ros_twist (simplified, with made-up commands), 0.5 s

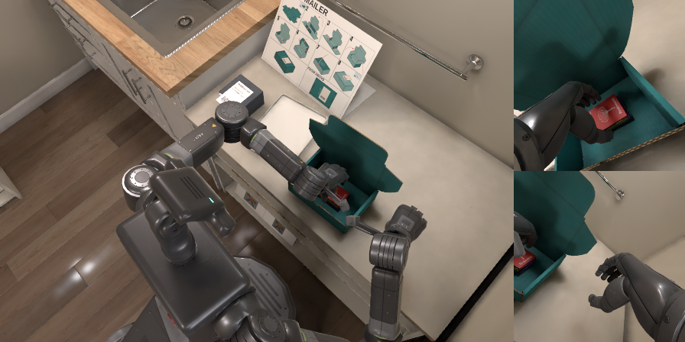R 500 -228 954, 17 4 -98, 96 22 18, 40, tips 15 19 124, 21 75 126, 3 74 125, -13 75 121, -28 77 109. L 491 -14 833, -1 0 -100, -99 -13 1, 67, tips 15 -6 125, 21 -88 125, 4 -88 126, -12 -89 121, -28 -91 109. Base. Camera 65 -318 1979, 22 40 -89, 78 -63 -9

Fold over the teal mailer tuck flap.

right_twist: {linear: {x: 0.000, y: 0.000, z: 0.000}, angular: {x: 0.00, y: 0.00, z: 0.00}}
right_gripper: {position: 0.041}
right_thumb: {thumb_x: 0.000, thumb_y: 0.000, thumb_z: 0.000}
right_index: {index_x: 0.000, index_y: 0.000, index_z: 0.000}
right_middle: {middle_x: 0.000, middle_y: 0.000, middle_z: 0.000}
right_ring: {ring_x: 0.000, ring_y: 0.000, ring_z: 0.000}
right_little: {little_x: 0.000, little_y: 0.000, little_z: 0.000}
left_twist: {linear: {x: -0.019, y: 0.022, z: 0.093}, angular: {x: 0.00, y: 0.00, z: 0.00}}
left_gripper: {position: 0.068}
left_thumb: {thumb_x: 0.000, thumb_y: 0.000, thumb_z: 0.000}
left_index: {index_x: 0.000, index_y: 0.000, index_z: 0.000}
left_middle: {middle_x: 0.000, middle_y: 0.000, middle_z: 0.000}
left_ring: {ring_x: 0.000, ring_y: 0.000, ring_z: 0.000}
left_little: {little_x: 0.000, little_y: 0.000, little_z: 0.000}
cmd_vel: {linear: {x: 0.000, y: 0.000}, angular: {z: 0.000}}
